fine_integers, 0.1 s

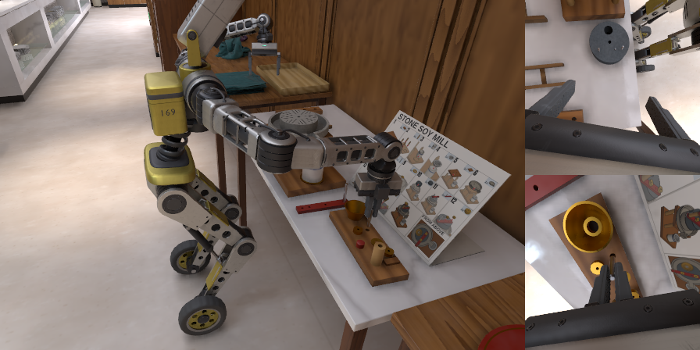R 427 -521 88, 0 0 -100, 96 -26 0, 9. L 378 293 263, -13 -37 -92, -94 33 0, 110. Base. Camera -108 -1144 697, 27 80 -54, 95 -31 1
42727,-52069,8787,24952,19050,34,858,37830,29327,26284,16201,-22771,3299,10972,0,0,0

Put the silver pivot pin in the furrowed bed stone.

42506,-50367,13651,24472,19654,52,0,37828,29333,26284,16201,-22771,3300,11000,-12,6,3
